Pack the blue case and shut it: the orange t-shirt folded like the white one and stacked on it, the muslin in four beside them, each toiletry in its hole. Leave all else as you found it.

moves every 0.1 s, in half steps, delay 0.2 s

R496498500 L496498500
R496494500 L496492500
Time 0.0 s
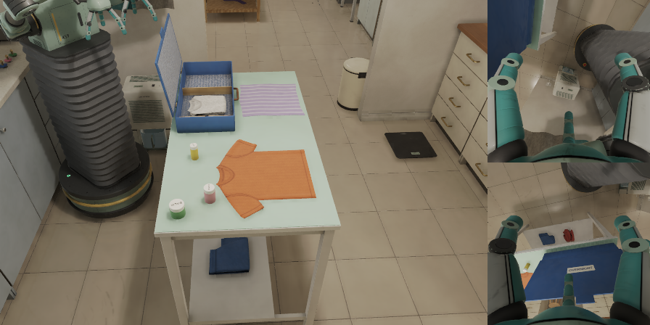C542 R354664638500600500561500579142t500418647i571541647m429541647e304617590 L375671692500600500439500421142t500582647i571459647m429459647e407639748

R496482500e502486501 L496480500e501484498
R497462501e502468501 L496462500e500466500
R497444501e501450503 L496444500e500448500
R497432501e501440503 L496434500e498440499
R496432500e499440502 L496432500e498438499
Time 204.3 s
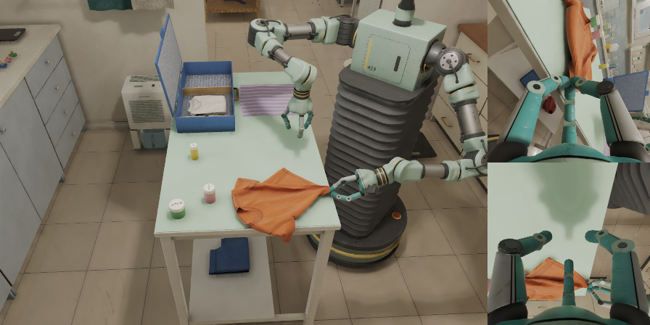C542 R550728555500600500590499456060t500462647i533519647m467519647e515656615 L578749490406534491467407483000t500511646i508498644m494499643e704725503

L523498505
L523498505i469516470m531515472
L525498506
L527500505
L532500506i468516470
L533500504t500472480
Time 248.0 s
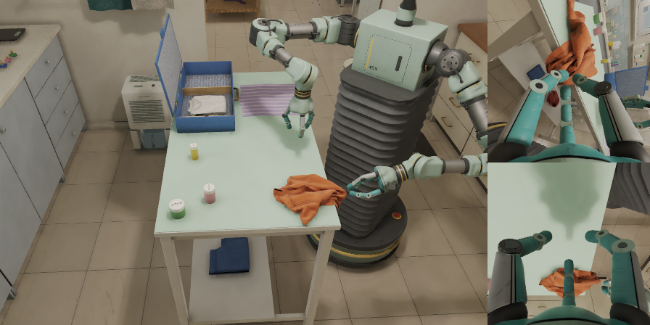C542 R551728555500600500590500456060t500462647i533519647m467519647e516657615 L595748493408537492464408483034t500527653i523494653m483484651e719719504

L499488502
L499486502m496499498
L501486503t500501500i501498499
L501486503
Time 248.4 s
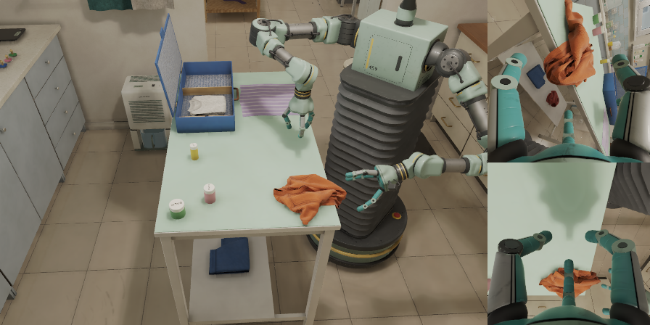C542 R551728555500600500590500456060t500462647i533519647m467519647e516657615 L595746493408537492464408483142t500580647i569462648m431459647e719719504

L501488503m500500501
L501488503
L501490503
Lm501501500
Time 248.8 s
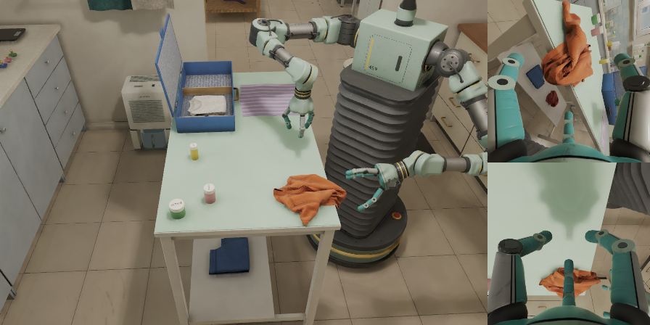C542 R551728555500600500590500456060t500462647i533519647m467519647e516657615 L595744493408537492464408483142t500581647i570460647m429459646e719718504

hold
hold
R497496486497502501500t500494500i505503500m495503500
R493494470494504501500t500492500i507504500m493504500
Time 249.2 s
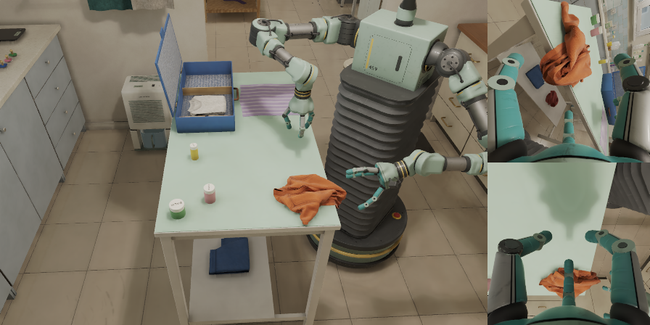C542 R551728555500600500590500456060t500462647i533519647m467519647e516657615 L595743493408537492464408483142t500581647i570460647m431460647e719718503

R490494449493506503500
R487492438491506504500
R484492424491508504500
R481490417488508504500
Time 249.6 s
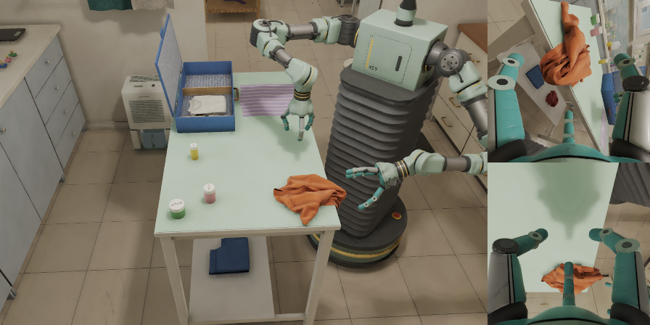C542 R550728550499600497589499454074t500455647i539522647m461522647e516657613 L595743493408537492464408483142t500581647i570460647m430460647e719718503

R481490410488510504500 L501496503
R480488407487510506500
R479488405487510506500
R478488404485510505500
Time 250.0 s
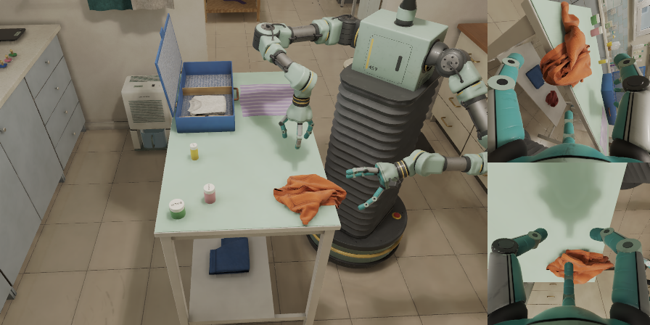C542 R546727536497600492586498449075t500454647i539522647m461523646e519657605 L595743493408537492464408483142t500581647i570460647m430460647e719718503

R478490406486510503500
R479490409486510503500
R481490417488508504500
R484490424488508504500
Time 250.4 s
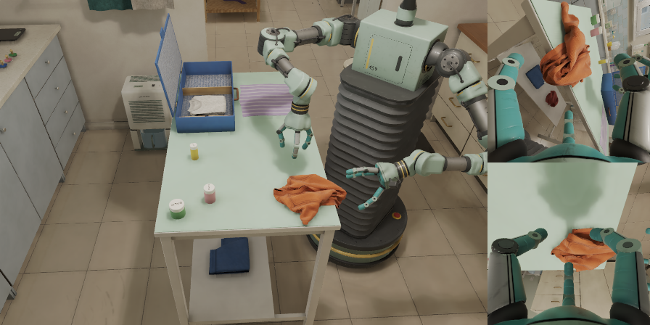C542 R543725519494599485583497445075t500454647i539522647m461523646e523658596 L595743493408537492464408483142t500581647i570460647m430460647e719718503

R485490434490506505500
R487492445491506504500
R491494466
hold
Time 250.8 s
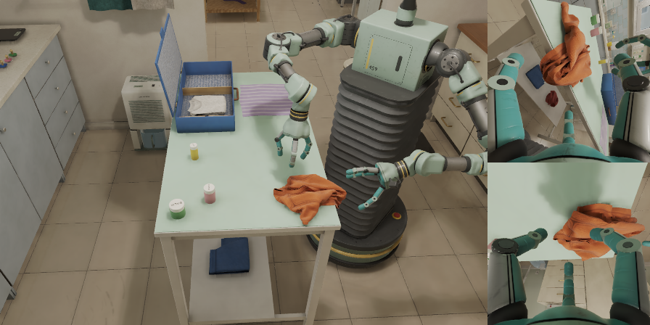C542 R540724506491598480581495441075t500454647i539522647m461523646e528659588 L595743492408537492464408483142t500581647i570460647m430460647e720718503

hold
hold
hold
R501498503
Rt500504500i496498500m503498500
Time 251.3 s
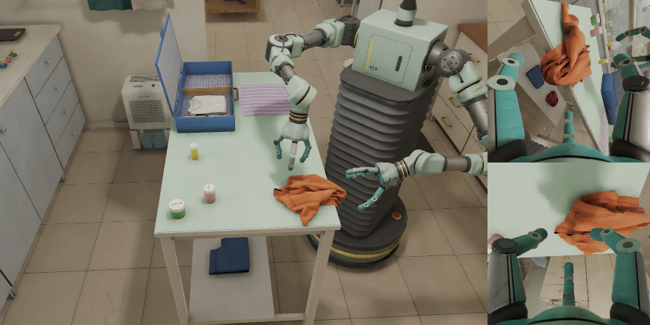C542 R539724503490597478580495441075t500454647i539522647m461523646e530660585 L595743493408537492464408483142t500581647i570460647m430460647e720718503

R503504502503500499500t500505500i495498500m504497500
R503512502506500499500t500505500i495497500
R506520501509500496500t500501500i498499500m501499500
R507526500510500495500t500505499i494496498m506497499
R507532500513500494500t500502500i499499500m502499500
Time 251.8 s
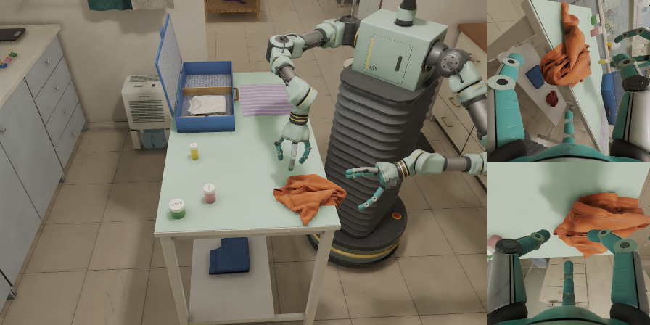C542 R539725503491597480580496441066t500459647i535520647m464521647e531660584 L595743493408537492464408483142t500581647i570460647m430460647e720718503

R509536501514500492500t500504499i496497499m504498499
R507540500516500493500t500499500i502501500m499500500
R507542500516500493500
R506546501517500492500m499501501
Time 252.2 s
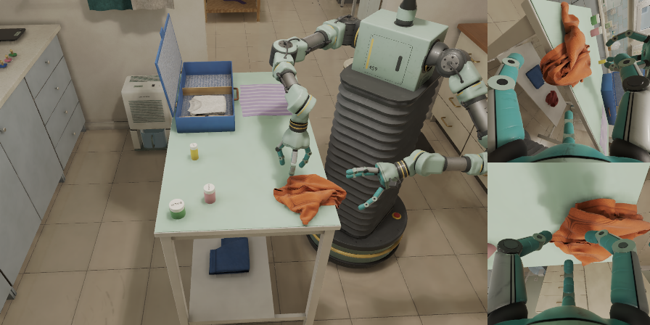C542 R540731502494599487580497440058t500463646i532518646m467519646e534663580 L595743492408537492464408483142t500581647i570460647m430460647e720718503

R506546501517500492500
R506546501513500494500
R503546502509500496500
R502542504
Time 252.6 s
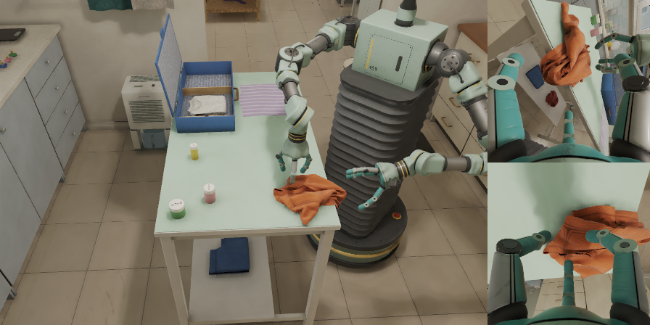C542 R542739502499600497580499440062t500461646i534519646m466520647e539667575 L595743492408537492464408483142t500581647i570460647m430460647e720718503

R502540504
R502534504
R502530504
R500520504
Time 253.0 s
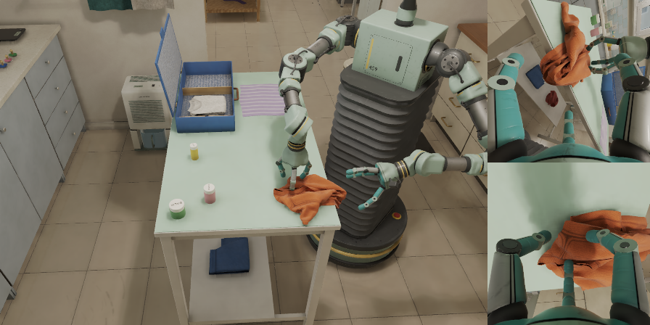C542 R542746502500600500580500440062t500461646i534519646m466520647e543672572 L595743493408537492464408483142t500581647i570460647m430460647e720718503

hold
hold
Ri500500501
hold
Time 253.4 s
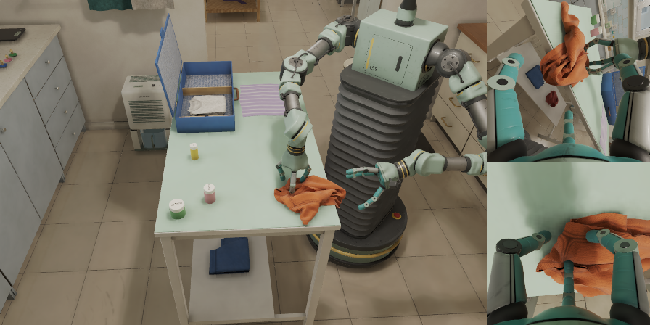C542 R542749502500600500580500440062t500461646i534519646m466520647e544675572 L595743493408537492464408483142t500581647i570460647m430460647e720718503

hold
hold
hold
R499498506
hold
Ri500501500
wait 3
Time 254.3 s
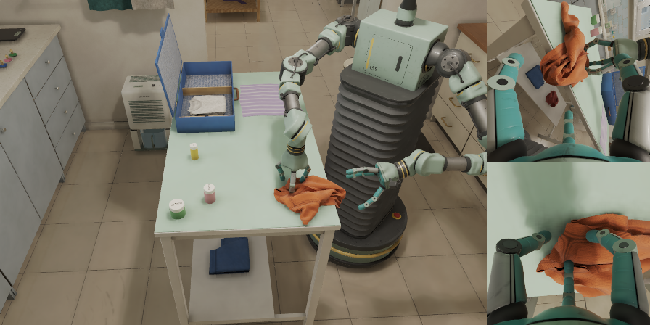C542 R542749502500600500580500440062t500461646i534520647m466520647e543675572 L595743493408537492464408483142t500581647i570460647m430460647e719718503

Rt500504501i495497500m504497500
hold
Rt500505500i495497500m505497500
Rt500506500i495497500m505497500
Rt500506500i495497500m505497500
Rt500505500i495497500m505497500
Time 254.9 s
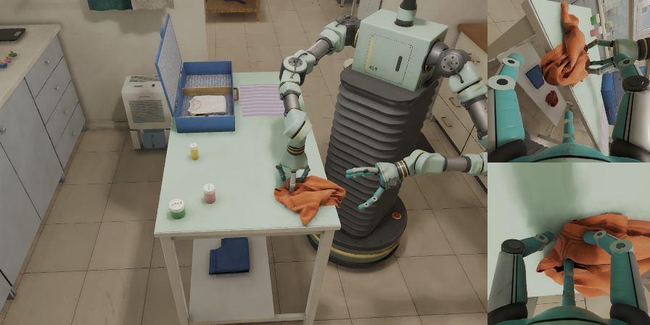C542 R542749502500600500580500440052t500466647i529517647m471517647e543675572 L595743493408537492464408483142t500581647i570460647m430460647e719718503

Rt500506500i495497500m505497500
Rt500506500i495497500m505497500
Rt500505500i495496500m505497500
Rt500506500i495496500m505497500
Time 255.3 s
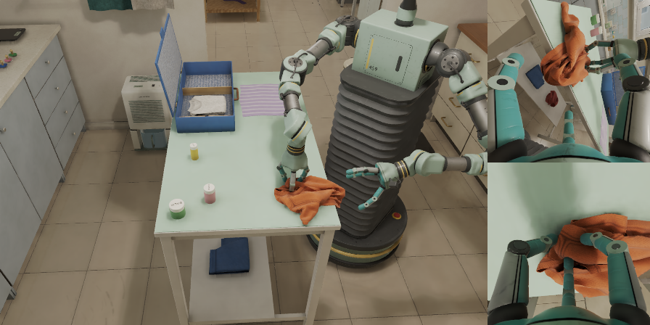C542 R542749502500600500580500440039t500474647i524515647m476514647e543675572 L595743493408537492464408483142t500581647i570460647m430460647e719718503

Rt500506500i494496500m505497500
Rt500506500i494496499m505497500
Rt500506500i494496499m505497500
Rt500506500i494496499m505497500
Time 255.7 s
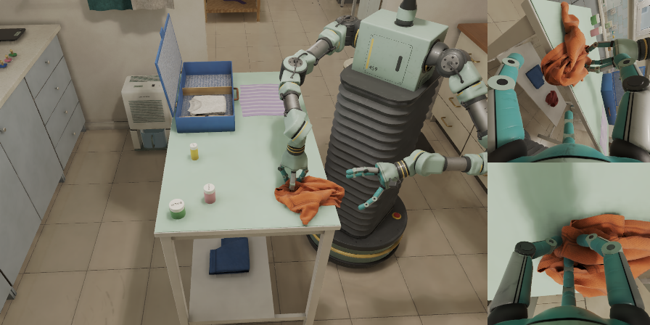C542 R542749502500600500580500440026t500481647i519511648m482510647e543675572 L595743493408537492464408483142t500581647i570460647m430460647e719718503

Rt500506500i494497500m506497500
Rt500506500i495497500m506497500
Rt500506499i495497499m506497499
Rt500506500i494497499m507496499
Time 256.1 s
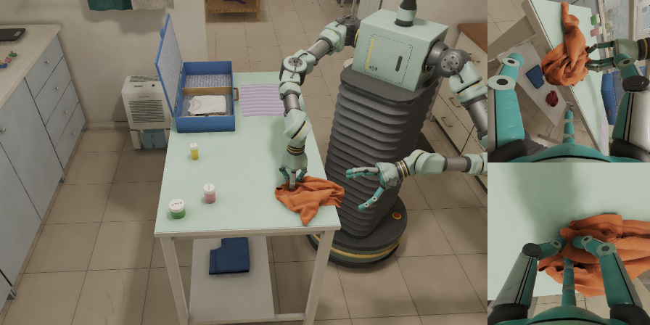C542 R542749502500600500580500440012t500488647i513507647m487507648e543675572 L595743493408537492464408483142t500581647i570460647m430460647e719718503

Rt500506500i494497499m506496499
Rt500506500m507496499
Rt500503499i493496499m504498498
Rt500506497i495496497m507496496
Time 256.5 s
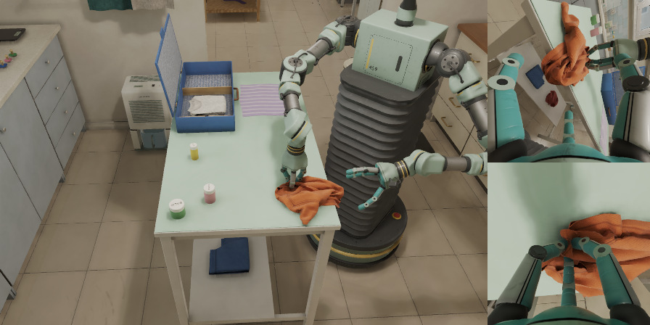C542 R542749502500600500580500440005t500492648i510506648m491506649e543675572 L595743493408537492464408483142t500581647i570460647m430460647e719718503

Rt500510495i490494494m512493493
Rt500513493i486492491m515491491
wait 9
R501492503
R501484503
R502478501
R502476501i487491492
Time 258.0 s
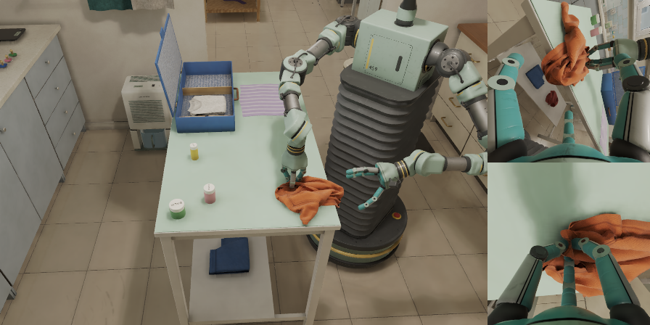C542 R542749502500600500580500440003t500493648i509507648m492506648e543675572 L595743493408537492464408483142t500581647i570460647m430460647e719718503

R500476500
R500476500
hold
hold
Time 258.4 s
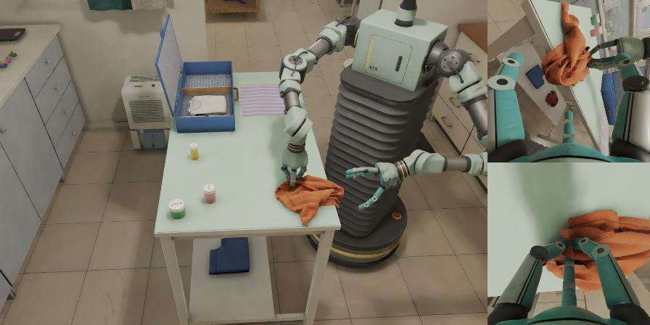C542 R542746502500600500580500440003t500493648i509507648m492506648e543673572 L595743492408537492464408483142t500581647i570460647m430460647e720718503

hold
hold
R502484504t500518490i480487487m521487486
R503472502497500501500t500524485i472483479m529482478
R504460500494500501500t500526484i471482477m530482476
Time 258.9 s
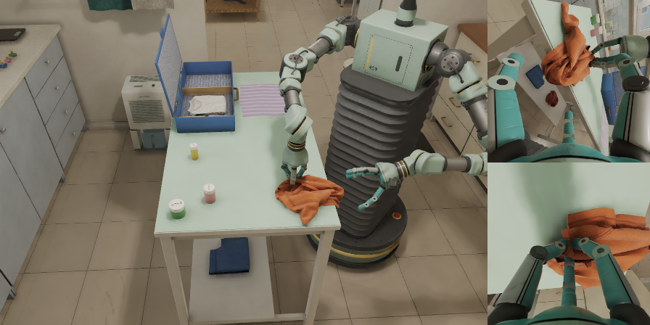C542 R542745502500600500580500440003t500493648i509507648m492506648e543672571 L595743493408537492464408483142t500581647i570460647m430460647e720718503

R504454500493500503500m530482476
R506448499493500503500
R507442500493500503500
R507436497492500502500
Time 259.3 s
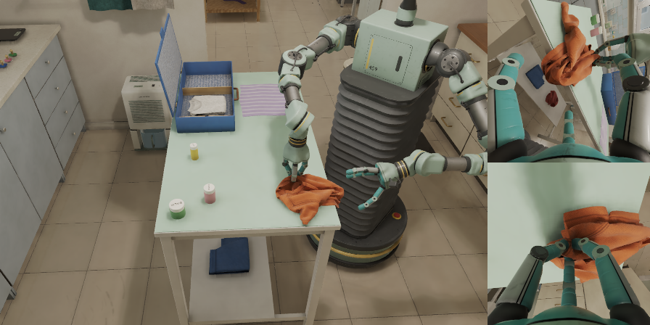C542 R542740501499600498580499440002t500494648i509506648m492506648e542668573 L595743493408537492464408483142t500581647i570460647m430460647e720718503

R507432500492500502500
R507428497492500502500
R508424498491500504500
R509422496491500504500
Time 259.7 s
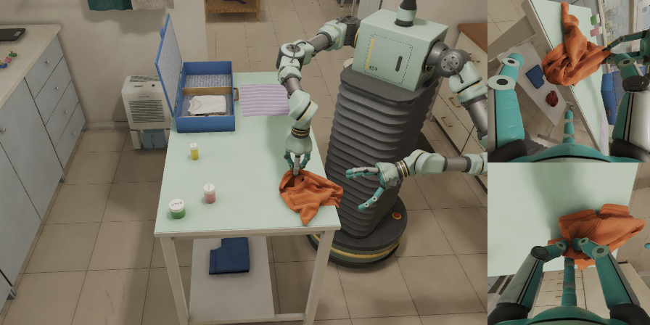C542 R543730500497600494580498440002t500494648i509507648m493506648e540663574 L595743493408537492464408483142t500581647i570460647m430460647e720718503

R508422498491500504500
R507420497491502504500
R508420495489500503500
R508420495489500503500
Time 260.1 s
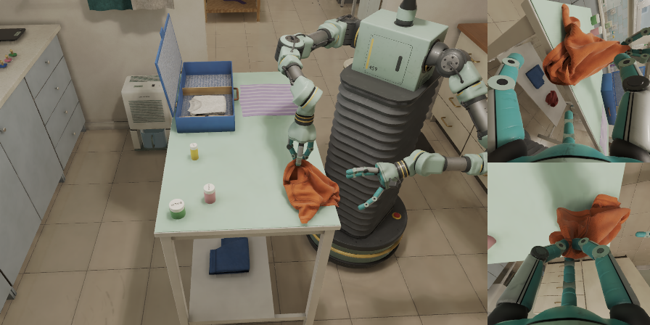C542 R545718499495599489580497440002t500494648i509507648m493506648e539655576 L595743493408537492464408483142t500581647i570460647m430460647e720718503

R509422496491500504500
R508424498491500504500
R508428498491500504500
R508430498492500502500
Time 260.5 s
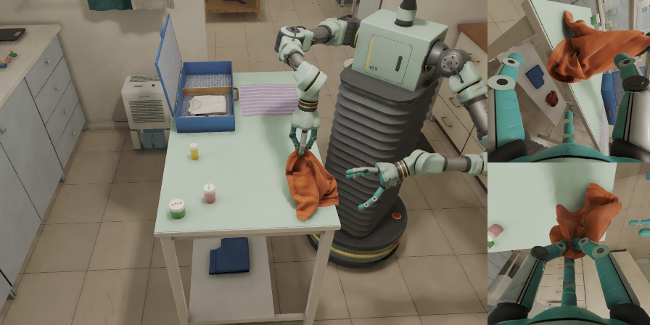C542 R546706497494598483580495440002t500494648i509507648m493506648e539648578 L595743493408537492464408483142t500581647i570460647m430460647e720718503

R507436497492500502500
R506440499492500502500
R506446499493500503500
R504450500493500503500
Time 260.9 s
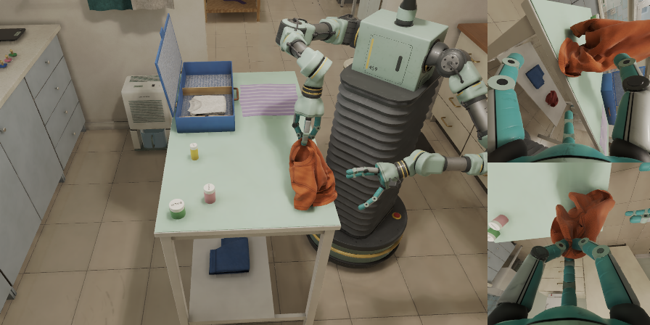C542 R547695496492597478580494441002t500494648i509507648m493506648e540642579 L595743493408537492464408483142t500581647i570460647m430460647e720718503

R504458500
R503470502
hold
R501492503
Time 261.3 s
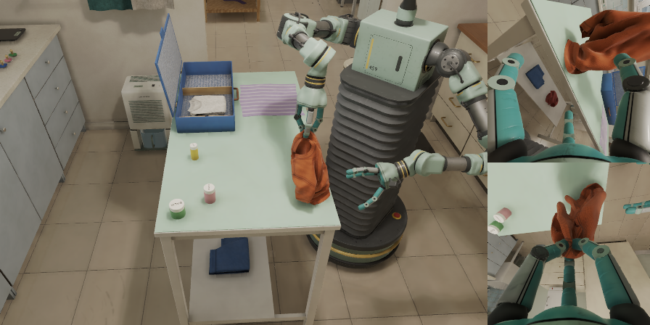C542 R547687496490596475580493441002t500494648i509507648m493506648e541637580 L595743492408537492464408483142t500581647i570460647m430460647e719718503

hold
hold
hold
hold
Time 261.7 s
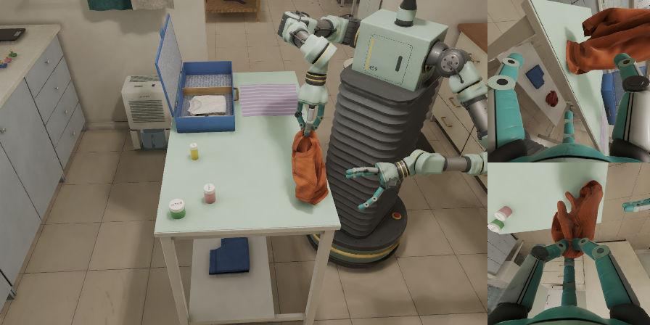C542 R548685495490596475580493441002t500494648i509507648m493506648e541636580 L595743492408537492464408483142t500581647i570460647m430460647e719718503

hold
hold
hold
hold
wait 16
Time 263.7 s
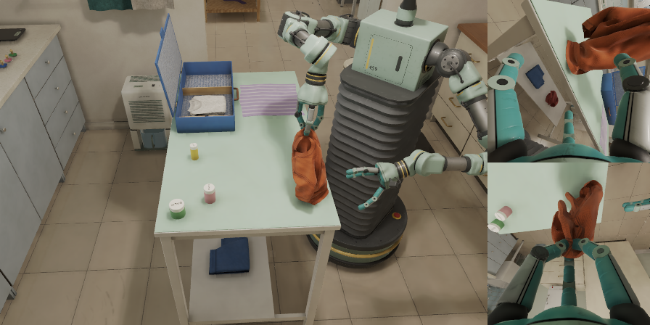C542 R548685495490596475580493441002t500494648i508507648m492505648e541636580 L595743493408537492464408483142t500581647i570460647m430460647e719718503

hold
hold
hold
hold
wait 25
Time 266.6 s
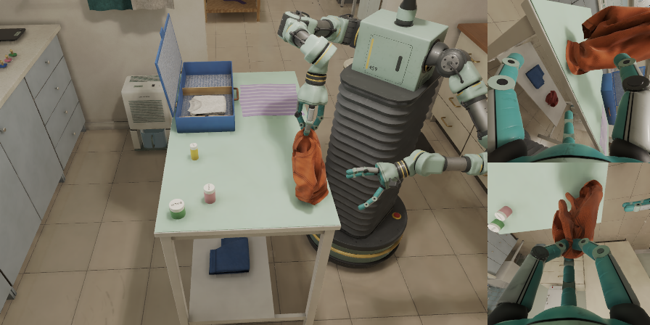C542 R548685495490596475580493441002t500494648i508507648m492505648e541636580 L595743493408537492464408483142t500581647i570460647m430460647e719718503

hold
hold
hold
hold
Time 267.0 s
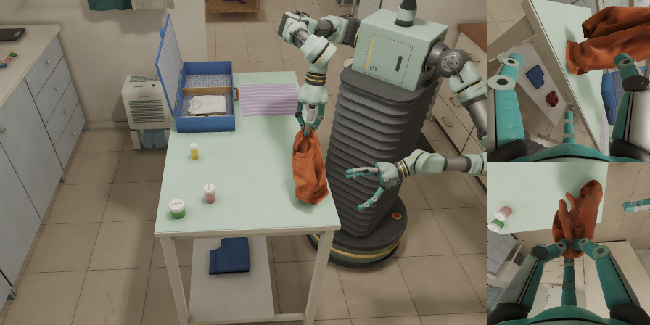C542 R548685495490596475580493441002t500494648i508507648m492505648e541636580 L595743493408537492464408483142t500581647i570460647m430460647e719718503

hold
hold
hold
hold
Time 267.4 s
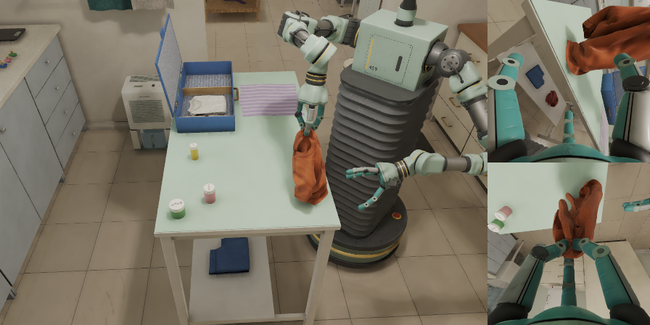C542 R548685495490596475580493441002t500494648i508507648m492505648e541636580 L595743493408537492464408483142t500581647i570460647m430460647e719718503

hold
hold
hold
hold
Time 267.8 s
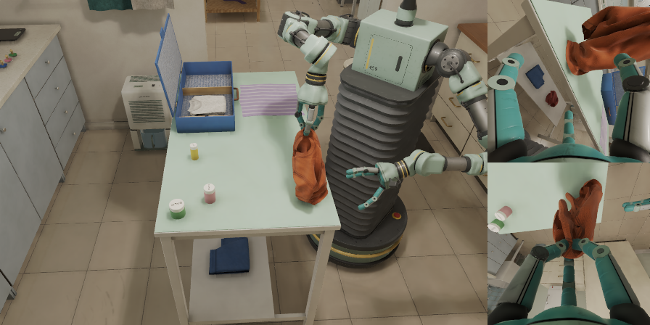C542 R548685495490596475580493441002t500494648i508507648m492505648e541636580 L595743493408537492464408483142t500581647i570460647m430460647e719718503

hold
R501486503
R502474501
R502464501
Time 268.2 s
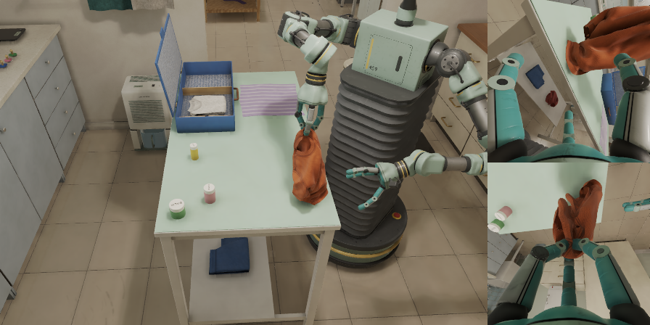C542 R548685495490596475580493441002t500494648i508507648m492505648e541636580 L595743493408537492464408483142t500581647i570460647m430460647e719718503

R500460500
R500462500
R500462500
R501472503
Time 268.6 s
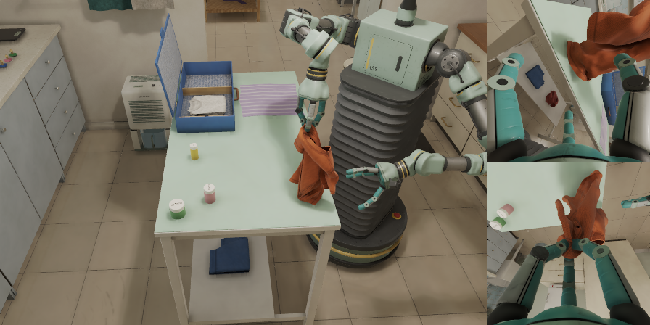C542 R548680495490596475580493441002t500494648i508507648m492505648e543634579 L595743492408537492464408483142t500581647i570460647m430460647e720718503

hold
hold
hold
hold
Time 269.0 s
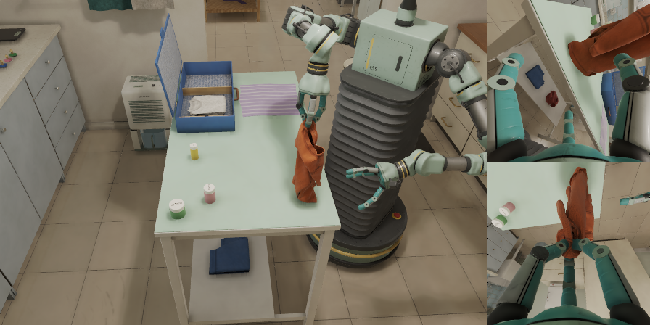C542 R548676494490596475580493441002t500494648i508507648m493505648e545631579 L595743493408537492464408483142t500581647i570460647m430460647e719718503

hold
hold
R501486503
R501476503
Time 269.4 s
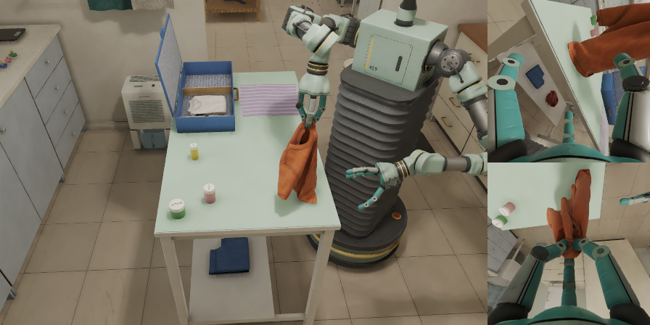C542 R548676494490596475580493441002t500494648i508507648m493505648e545631579 L595743493408537492464408483142t500581647i570460647m430460647e719718503

R500476504
hold
hold
R500496504
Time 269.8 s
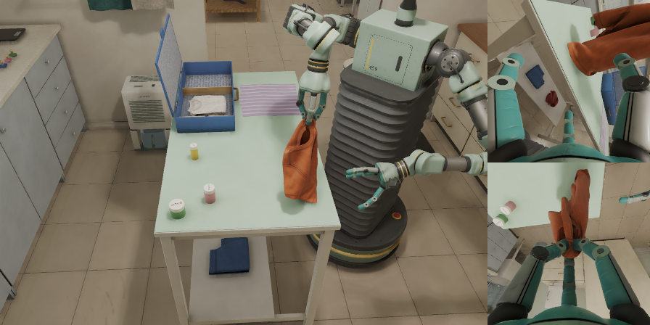C542 R548674494490596475580493441002t500494648i508507648m493505648e546630579 L595743493408537492464408483142t500581647i570460647m430460647e719718503

hold
hold
hold
hold
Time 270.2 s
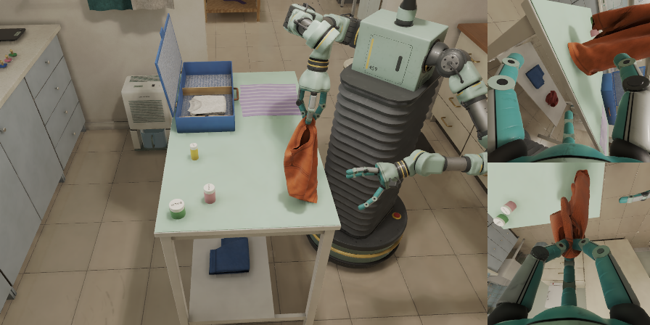C542 R548673494490596475580493441002t500494648i508507648m493505648e546630579 L595743493408537492464408483142t500581647i570460647m430460647e719718503

hold
R500486504
R500478504
R501478506
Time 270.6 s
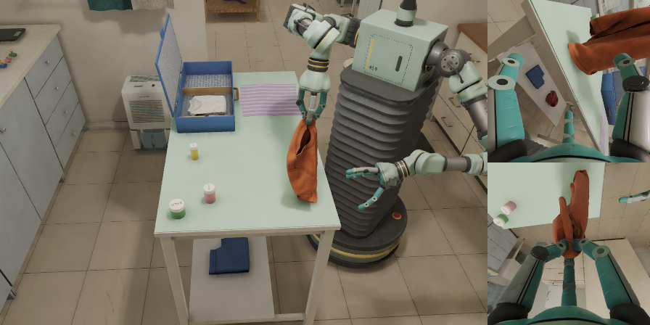C542 R548673494490596475580493441002t500494648i508507648m493505648e546630579 L595743493408537492464408483142t500581647i570460647m430460647e719718503

R502486504
hold
hold
R500496504
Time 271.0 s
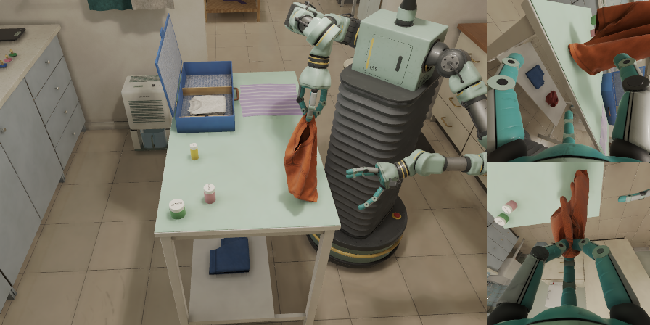C542 R548671494490596475580493441002t500494648i508507648m493505648e547628579 L595743493408537492464408483142t500581647i570460647m430460647e719718503

hold
hold
hold
hold
